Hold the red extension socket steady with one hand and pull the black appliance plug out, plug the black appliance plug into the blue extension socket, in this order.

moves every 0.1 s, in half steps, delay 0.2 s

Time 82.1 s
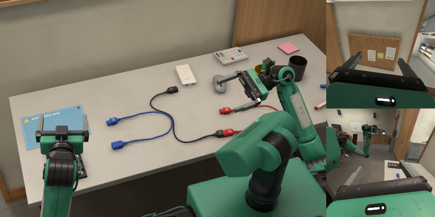C543 R552756536409509460459475588106e642821512 L430733489489509599401489490107e420818415

R524526524501504490500 L582540555490516505500
R525532528500504487496 L584540556490516505496e511506532
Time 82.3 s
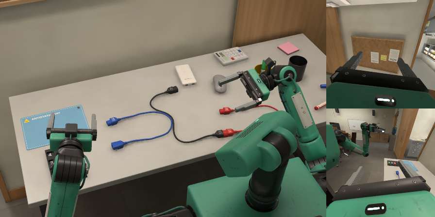C543 R555760539409513461459477588102e644820512 L440738496495512599401486496102e421818417

R528534531500506485500 L584542556490518505500e516508538
R528538531501506484495 L586544556490518505496e517506540
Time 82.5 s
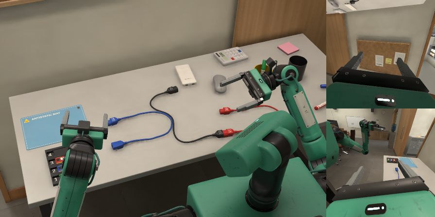C543 R557762541409516463460479589098e647820511 L447742500499515599401485501098e422819420

R528540531503506484500 L584544554490518507500e517506540
R528540533503508484496 L584544554490520507496e522506546
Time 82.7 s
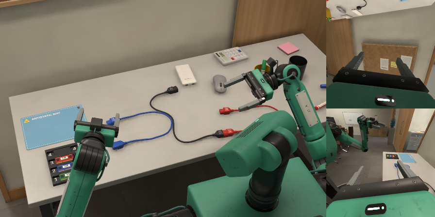C543 R560767545409522465460481590093e650819511 L456747507504519598402483508094e423819424

R528540533501508482500 L582544553488520505500e524506547
R526542531501506482496 L582544553488520505495e528506548
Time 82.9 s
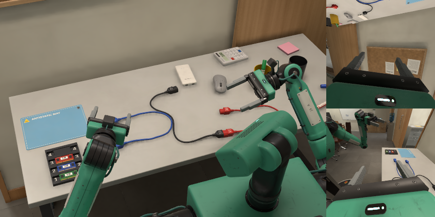C543 R563771548410527467462482591089e653818511 L465752513511523597403481515090e426820429

R525544530501508482500 L582546553488520507500e532506549
R523544528501508482496 L582548553488520507496
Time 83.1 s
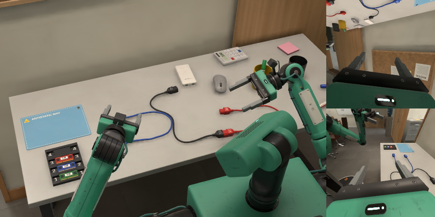C543 R566777553411535470463485592085e656816511 L476758520519529594405479525085e428821434

R521542527501508482500 L581546551490520507500
R520542525501508482496 L581548551488520507496
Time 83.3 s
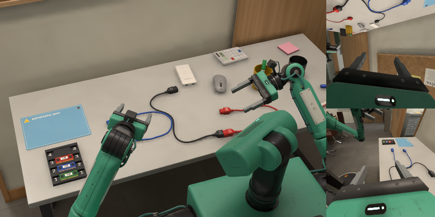C543 R568781555413540472464487593081e658815510 L482762525523533592407478531081e432821439

R518542524501508482500 L581550551487522509500
R519542522501506482496 L579550550487524509496
